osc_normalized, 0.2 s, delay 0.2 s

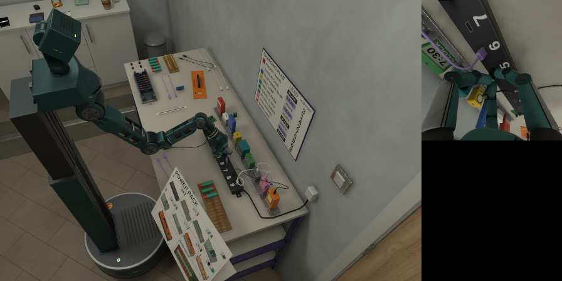R 613 -103 66, 29 3 -96, -49 86 -12, 4, tips 0 -9 137, 13 7 153, -7 4 136. Base. Camera 204 -963 1298, 23 59 -77, 94 -35 1

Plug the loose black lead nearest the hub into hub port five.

[0.004, 0.003, 0.018, 0.000, 0.000, 0.000, 0.99, 0.000, 0.000, 0.000, 0.000, 0.000, 0.000, 0.000, 0.000, 0.000, 0.000, 0.000, 0.000]
